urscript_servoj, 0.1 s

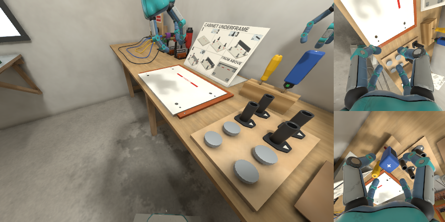R joints 81 62 -81 54 101 -85 -117, 572 -468 254, 1 0 -100, -57 82 0, 78, tips 0 -46 123, 46 0 123, 0 46 123, -46 0 123. L joints 102 29 -102 69 -51 50 9, 550 1 252, 7 -41 -91, 80 -52 30, 51, tips 0 32 123, 32 0 123, 0 -32 123, -32 0 123. Torso joints 523. Base. Head 2 42. Camera 160 3 324, 74 3 -67, 3 -100 0
servoj([1.4210, 1.0892, -1.4223, 0.9475, 1.7570, -1.4835, -2.0343]) # right
rq_move(97) # right
set_thumb([0.000, -0.046, 0.123]) # right
set_index([0.046, 0.000, 0.123]) # right
set_middle([0.000, 0.046, 0.123]) # right
set_ring([-0.046, 0.000, 0.123]) # right
servoj([1.7797, 0.5107, -1.7877, 1.2040, -0.8853, 0.8673, 0.1653]) # left
rq_move(153) # left
set_thumb([0.000, 0.032, 0.123]) # left
set_index([0.032, 0.000, 0.123]) # left
set_middle([0.000, -0.032, 0.123]) # left
set_ring([-0.032, 0.000, 0.123]) # left
set_torso([0.523])
set_base([0.000, 0.000, 0.0000])
set_head([0.0342, 0.7332])

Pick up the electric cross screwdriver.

servoj([1.3871, 1.0782, -1.4173, 0.9456, 1.7474, -1.4499, -2.0573]) # right
rq_move(96) # right
set_index([0.045, 0.000, 0.123]) # right
set_ring([-0.045, 0.000, 0.123]) # right
servoj([1.7802, 0.5110, -1.7881, 1.2055, -0.8856, 0.8667, 0.1663]) # left
set_middle([0.000, -0.032, 0.122]) # left
set_base([0.000, 0.000, -0.0001])
